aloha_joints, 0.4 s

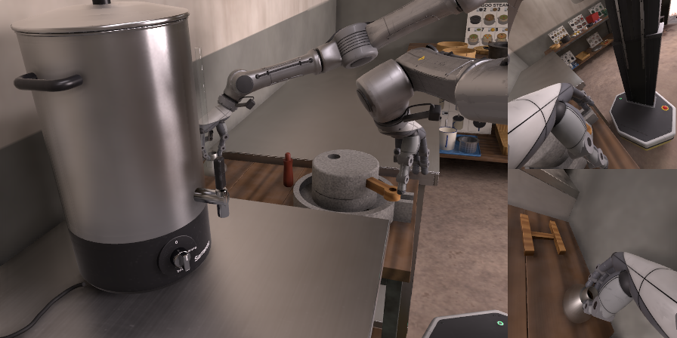R joints 46 38 -37 44 68 -42 -18, 797 -445 837, 1 0 -100, 96 28 1, 23, tips 15 30 133, 25 69 135, 7 70 135, -11 44 68. L joints 65 43 -79 123 98 -62 -42, 392 37 948, -8 12 -99, 63 77 4, 96, tips 9 5 134, 26 -108 135, 7 -107 135, -11 -44 71. Torso joints 829. Base. Camera 787 820 1366, -8 -90 -42, -99 11 -5
[1.126, 0.758, -1.381, 2.154, 1.711, -1.082, -0.737, 0.93, 0.009, 0.005, 0.134, 0.026, -0.108, 0.135, 0.007, -0.107, 0.135, -0.011, -0.044, 0.071, 0.808, 0.670, -0.639, 0.766, 1.181, -0.732, -0.310, 0.22, 0.015, 0.030, 0.133, 0.025, 0.069, 0.135, 0.007, 0.070, 0.135, -0.011, 0.044, 0.068, 0.829, 0.000, 0.000, 0.000]

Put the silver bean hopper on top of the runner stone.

[1.113, 0.780, -1.350, 2.154, 1.758, -1.067, -0.748, 0.93, 0.009, 0.005, 0.134, 0.026, -0.107, 0.135, 0.007, -0.107, 0.135, -0.011, -0.044, 0.070, 0.760, 0.739, -0.600, 0.937, 1.174, -0.785, -0.218, 0.08, 0.015, 0.039, 0.132, 0.025, 0.063, 0.133, 0.007, 0.066, 0.134, -0.011, 0.045, 0.064, 0.829, 0.000, 0.000, 0.000]
